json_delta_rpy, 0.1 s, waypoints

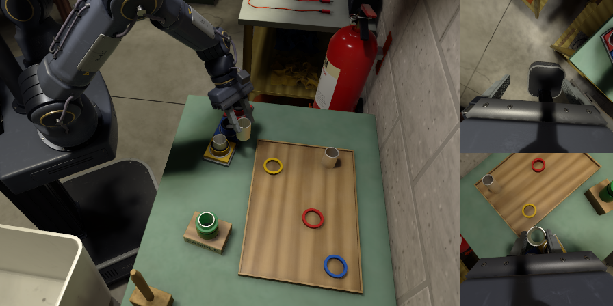R 477 -315 141, 16 -48 -86, -95 -31 0, 38. L 416 158 243, 0 0 -100, 0 -100 0, 110. Base. Camera 168 -881 870, 25 54 -80, 90 -43 -1

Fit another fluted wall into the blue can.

{"right": {"position": {"x": 0.0, "y": 51.5, "z": -5.9}, "rotation": {"roll": 0.1, "pitch": 0.4, "yaw": -1.0}, "grip": 0.32}, "left": {"position": {"x": -0.1, "y": 0.4, "z": -0.1}, "rotation": {"roll": 0.0, "pitch": -0.1, "yaw": 0.0}}, "base": {"forward": 0.1, "left": -0.1, "turn_left": 0.0}}
